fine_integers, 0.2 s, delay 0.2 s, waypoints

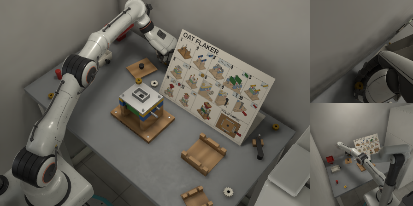R 826 89 872, 0 0 -100, 32 -95 0, 17, tips 20 47 177, 34 85 178, 8 86 178, -14 59 83, -30 58 74. Base. Camera -110 -724 2101, 45 43 -78, 67 -74 -2
82554,8889,87175,30948,5133,-15,1681,2040,4742,17676,3364,8458,17821,846,8648,17784,-1377,5854,8255,-3035,5818,7449,0,0,0

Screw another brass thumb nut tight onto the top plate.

81881,9628,91175,30949,5133,-17,180,2226,6322,17255,3277,7636,17636,821,7891,17500,-1470,6089,7917,-3017,5870,7295,6,63,1
